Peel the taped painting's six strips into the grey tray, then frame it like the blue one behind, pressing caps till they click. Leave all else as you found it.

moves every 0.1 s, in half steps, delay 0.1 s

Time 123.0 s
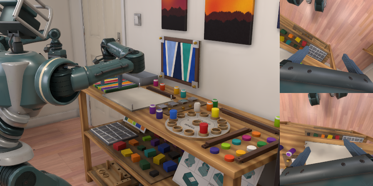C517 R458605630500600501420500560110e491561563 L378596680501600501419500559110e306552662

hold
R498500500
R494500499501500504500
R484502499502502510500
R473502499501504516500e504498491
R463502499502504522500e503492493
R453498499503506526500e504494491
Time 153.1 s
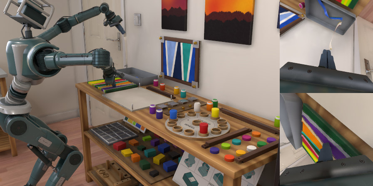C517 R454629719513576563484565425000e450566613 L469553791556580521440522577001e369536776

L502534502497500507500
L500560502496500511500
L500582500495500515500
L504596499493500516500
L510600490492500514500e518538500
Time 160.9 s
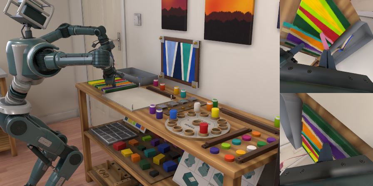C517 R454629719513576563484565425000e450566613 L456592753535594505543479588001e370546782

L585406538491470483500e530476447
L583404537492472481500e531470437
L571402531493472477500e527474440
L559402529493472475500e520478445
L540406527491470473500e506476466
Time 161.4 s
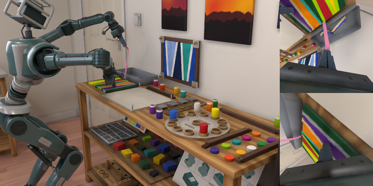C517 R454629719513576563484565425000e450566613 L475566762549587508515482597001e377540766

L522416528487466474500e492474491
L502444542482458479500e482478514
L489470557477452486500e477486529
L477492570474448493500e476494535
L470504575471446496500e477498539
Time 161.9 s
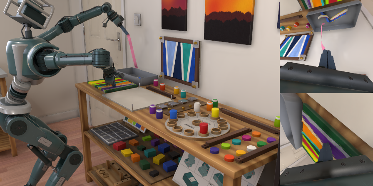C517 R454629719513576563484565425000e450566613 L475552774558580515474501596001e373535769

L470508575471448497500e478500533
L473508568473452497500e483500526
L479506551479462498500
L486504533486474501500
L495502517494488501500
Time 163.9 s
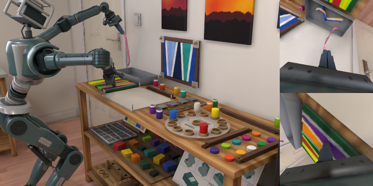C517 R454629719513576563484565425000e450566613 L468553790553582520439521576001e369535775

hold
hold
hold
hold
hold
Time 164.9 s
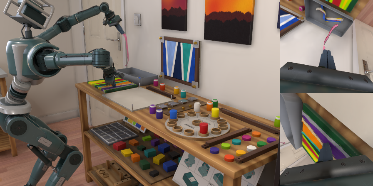C517 R454629719513576563484565425000e450566613 L468553790553582520439521576001e369535775

L502516502498500502500
L500534502497500507500
L501562504496500511500
L500582502495500515500
L504598497493500516500
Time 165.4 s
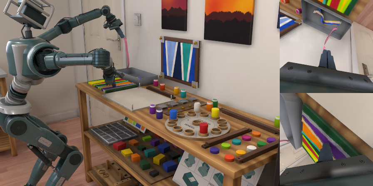C517 R454629719514576563484565425000e450566613 L467565790547587517437519576001e371540777

L510600490492500514500e518538500
L522600477e520536496
L533596461496500501500
L541594447497500494500
L546592442496502491500
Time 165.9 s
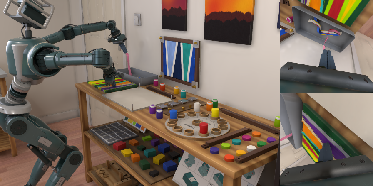C517 R454629719513576563484565425000e450566613 L474591782543589513437519575001e376551776

L549590439496502489500
L551588439495502487516
L551578435497502486500e524540465
L549562436497500484516
L550540431496502480500
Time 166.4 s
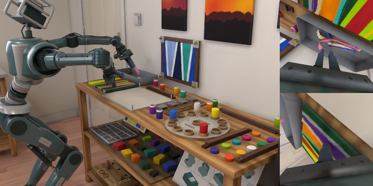C517 R454629719513576563484565425000e450566613 L487613765554584510441529575023e383563767

L549522427495502476500
L546508424495502473500
L542500421494504471500
L535494420492504469500e509500482
L530492425492504471500e508496480
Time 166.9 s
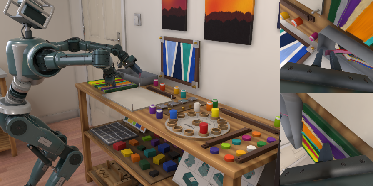C517 R454629719513576563484565425000e450566613 L498615746571570505451545575024e386568761

L521494441494502479500
L513496463495502487500
L507498484
L504502497500500498500
hold
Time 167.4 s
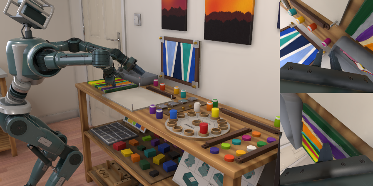C517 R454629719514576563484565425000e450566613 L502613734581559501460554574024e388568757

hold
L491498516503506507500
L476494533511514516500
L454488558519524527500
L435486576526534538500
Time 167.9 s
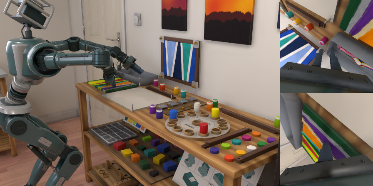C517 R454629719513576563484565425000e450566613 L497612741574568498462543582024e385565764

L424480590529540543500e473468552
L418480593532544547500
L417478598532544549500
L417478598532544549497
L422480582532546539500
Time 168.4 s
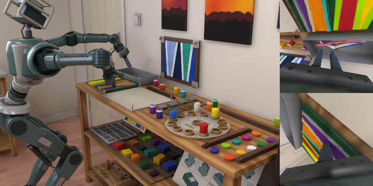C517 R454629719513576563484565425000e450566613 L477607764543590499484509598023e380559773

L426488561534548526496e472468534
R500502502 L435498535533554510500e453468554
R500492502498500500510 L442508507528560499496
R498470502498502500506 L447512490526562489500
R492452502498506500509 L449510481526564485497
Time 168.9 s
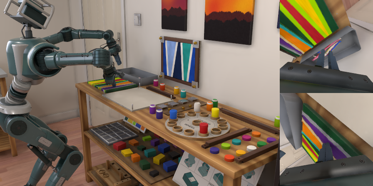C517 R454627720513577562484564425002e450564613 L458606773536593509538476590013e367552788

R480454500495516505500 L449510477524564485500
R465466501489526508508e503470524 L449512477524564485500e438498547
R451476499485538509500e507466547 L449512477523564483500e439498540
R438486498482548510506e511466565 L449512477523566483497e438504539
R434492497480552512500e510468582 L449512477524566485500
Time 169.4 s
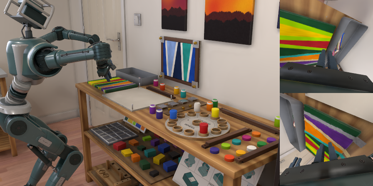C517 R444618719524584549459554427020e451557622 L445608767554584503574451545002e349552800

R434492497480552514504e503468591 L448512475524564485495
R434494497482552514500e498468592 L448514475524562485500
R436496496482548512500 L451516477522560486500
R448510496485538509500 L462524481516548489500
R465522499491526508500 L473532487513534491500
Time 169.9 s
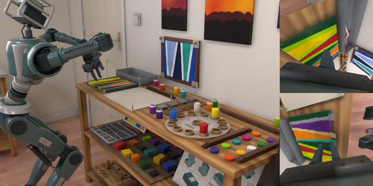C517 R428617719530592524427538444024e451550641 L432612761562578489577437494000e337555806

R481526498495514505500 L486532492507518497500
R494522499 L495526497
R500514500 L500512500
L500504500
hold
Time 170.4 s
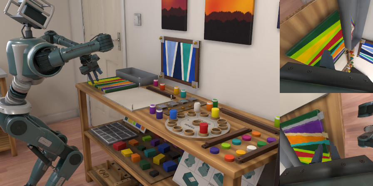C517 R425622718529594518421534449024e451552649 L430618760562577485575436482000e334559808

hold
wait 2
R498506500500502500500 L500512500
R498514502 L498526500
R501522504 L496542501500502500500
R505526503 L494548501
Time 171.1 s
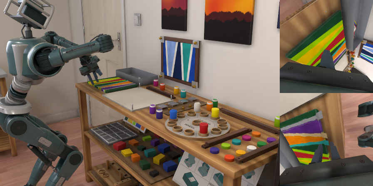C517 R424625719529594518421534450024e451553650 L429623760562577485575436482000e335562808

R505520503 L496542501
R504514501500502502476 L498530500
L500518498
R502500500500500500500 L500512500
R505492505
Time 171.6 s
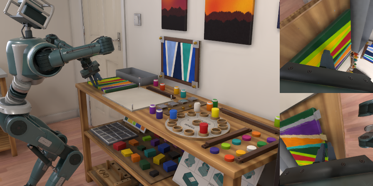C517 R425628719528594518420534451006e451555650 L429630760563577485574436481000e335566808

R514484509
R529466521502506502500
R545450532505512505500
R562436545510520508500e497478486
R575428553514528511500e495478493
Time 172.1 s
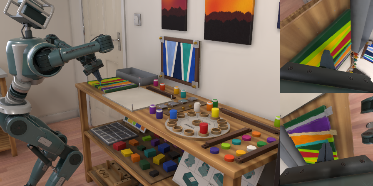C517 R435617726527594519415533459001e451552648 L429630760563576485574436481000e335566808

R580424558517534513500
R583422559517536515500
R583422561517536513500
R581420560514534511500
R579416558514532509500e484478542
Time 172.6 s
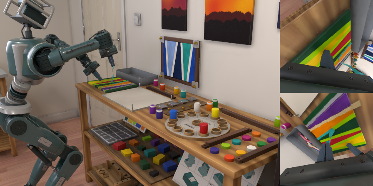C517 R457596741522594525403525493001e449548653 L429630760563576485574436481000e335566808

R576412555514532508500e477472549
R573406553513530506500e471472559
R571404549513528502500e464472568
R563400543514528499500e460470565
R552402535518528499500e459468559
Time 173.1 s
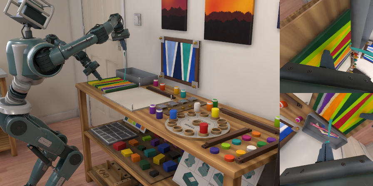C517 R475571755524592530404518522001e440541669 L429630760563576485574436481000e335566808

R541408525522532498500
R533416514526536497500
R533442502529540503500
R538470495528546509500
R543492490527552513500
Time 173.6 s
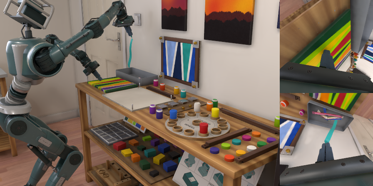C517 R484553757534585540415509553001e435536674 L429630760563576485574435481000e335566808

R542502488527554515500
R542508486527552515500
R540506486525548515500
R531504490519536513500
R521504494512524508500e499496496
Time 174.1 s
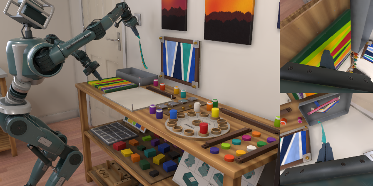C517 R495553754542580542451481585001e438537670 L429630760563576485574436481000e335566808

R509504496505512503500e500494498
R502500500
hold
hold
hold
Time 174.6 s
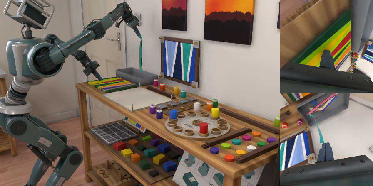C517 R496553753543580542456479587001e438537669 L429630760563576485574436481000e335566808

hold
hold
hold
hold
hold
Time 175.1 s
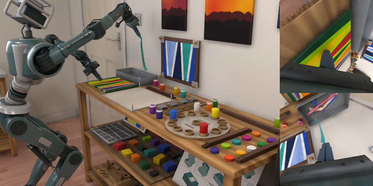C517 R496553753543580542456479587001e438537669 L429630760563576485574436481000e335566808

hold
hold
hold
hold
hold
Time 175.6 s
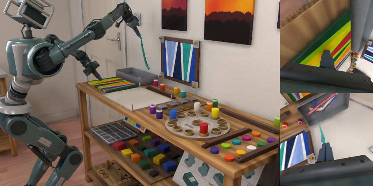C517 R496553753543580542456479587001e438537669 L429630760563576485574436481000e335566808

hold
hold
hold
hold
hold
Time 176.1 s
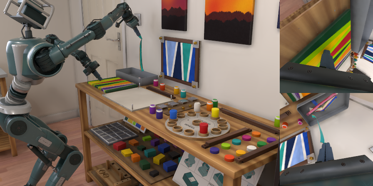C517 R496553753543580542456479587001e438537669 L429630760563576485574436481000e335566808

hold
hold
hold
hold
hold
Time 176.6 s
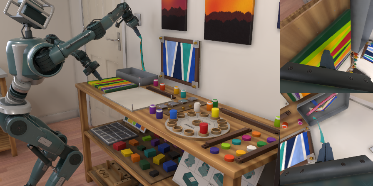C517 R496553753543580542456479587001e438537669 L429630760563576485574436481000e335566808

R502516500498500502500
R502534500497500505500
R502560500493500507500
R502582502490500510500
R501598506488500512500
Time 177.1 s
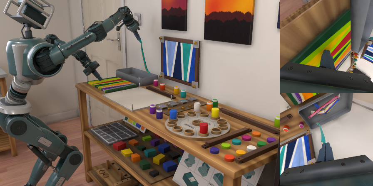C517 R496565753539584538457481588001e441542670 L429630760563576485574436481000e335566808

R496602513492500512500
R485600527497500507500e509536513
R476596543501500504500 Le504494499
R469594561507498503500
R466594568510498500500
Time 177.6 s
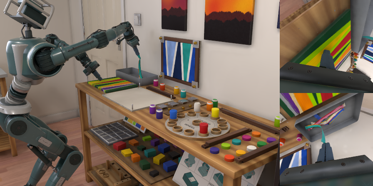C517 R492589761533587536458480588001e442550673 L429630760563576485574436481000e335566808

R465592570512498498500
R463586570512498498516
R461576573514498497500
R459562573516498497517
R459540573522498496500
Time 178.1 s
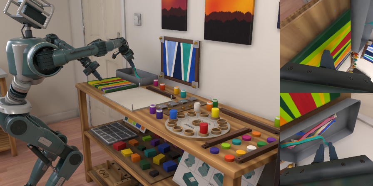C517 R481613782534581547455470584024e437566685 L429630760563576485574436481000e335565808

R456520576525496493500
R449506575525496493500e475510529
R443498572526496495500
R442492568524496497500
R444492560520496500500
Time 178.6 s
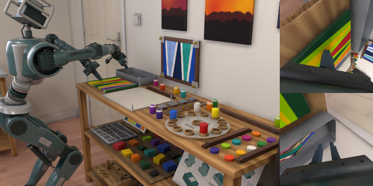C517 R467615801536566566451454574024e431570693 L429630760563576485574436481000e335565808

R458492545516498499500
R473494530510498500500
R487500515
R499502504502500500500
hold
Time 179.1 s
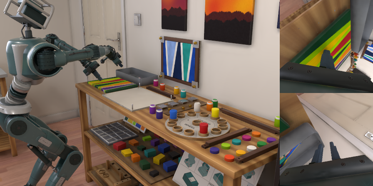C517 R460613808535561571450448569024e427571696 L429630760563576485574436481000e335565808

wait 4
R502502500
hold
hold
hold
R507498482494496501500
R515496460484492501500
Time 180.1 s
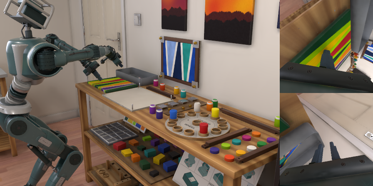C517 R460614808535561571449448569024e427572696 L429630760563576485574436481000e335565808

R531490429472486501500e543468459
R539488405462480503500
R547484387456476504500 L502510500
R548484379452474503500
R549482376452474503500
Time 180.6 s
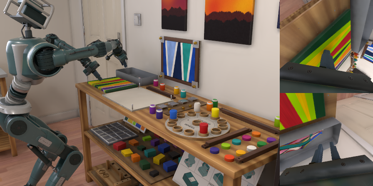C517 R471609781522583551437473572024e440563681 L429630760563576485574436481000e335565808

R549480374452474503500e518466468
R549480374452474503500 L500512500
R539482378453474501500
R511492388461466497500
R479500402468458492500
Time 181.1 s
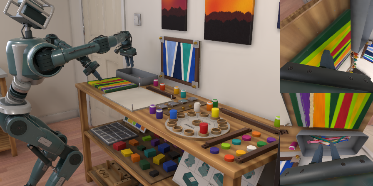C517 R480605749513598518419500559024e445557670 L429630760563576485574435481000e335565808

R446512421477452488500e526476422
R422518436485448485500e521478420
R407522439489444484500e516482426
R396524439489440484500
R394526437489438484500
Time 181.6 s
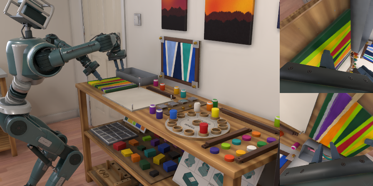C517 R459609731521597512403519512024e450552649 L429630760563576485574435481000e335566808

R392526437489438484500
R394526439491440483500e499488465
R397526443491440483500e497486476
R413532452491450487500
R436538464492462491500
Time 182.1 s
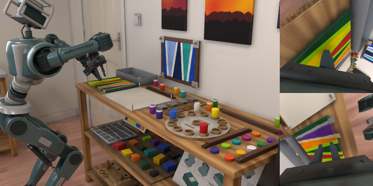C517 R432616715528594517415533459024e451550641 L429630760563576485574435481000e335566808

R463538479495478495500
R484530493498490498500
R498518498
R500508500
hold
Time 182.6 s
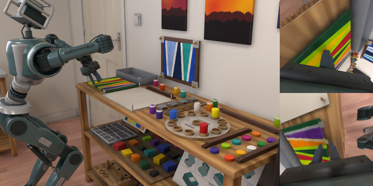C517 R427622712529594518420534450024e451552642 L429630760563576485574435481000e335566808

hold
R504508501
R509516502
R511522504
R511526504
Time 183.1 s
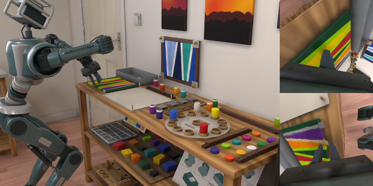C517 R428624712529594518420534450024e452553642 L429630760563576485574435481000e335566808

R509522504
R505516503500500500476
R502508502
hold
hold
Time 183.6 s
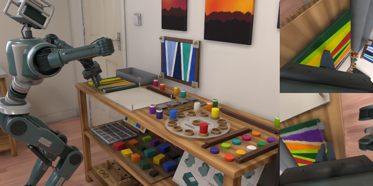C517 R429629713529594518420534450004e452556643 L429630760563576485574435481000e335566808

hold
R507494503
R514484508
R529470515502506502500
R545456520505510503500e495478487
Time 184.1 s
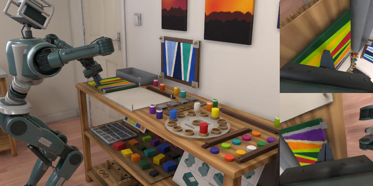C517 R432625715529594518419534452001e452555641 L429630760563576485574435481000e335566808

R561444529507518507500e495476485
R574434536510526508500
R583430539512532510500
R587428540514532509500
R587428540514534509500
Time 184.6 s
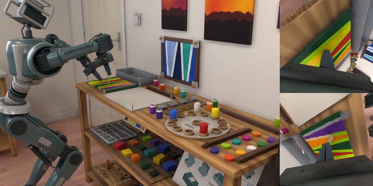C517 R452607724526594521408531475001e451550639 L429630760563576485574435481000e335565808

R587426540514534509500e494482520
R583424541514532509500e491476526
R583420539514530508500
R581416537511528504500
R576412536511526502500
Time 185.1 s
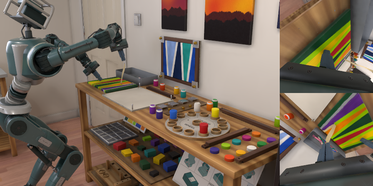C517 R474585734525594525403524506001e449545647 L429630760563576485574435481000e335565808

R572410533510526500500
R567410530512526500500
R554410524514528499500
R540412519516530499500e469464549
R530420517518532499500e468466537
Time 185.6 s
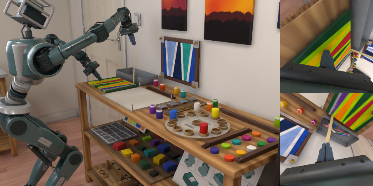C517 R490561741530591529408520533001e442537662 L429630760563576485574435481000e335565808

R520440517521536502500
R514468522526542507500
R511488524529546511500
R509502527529548513500
R510506529529548513500
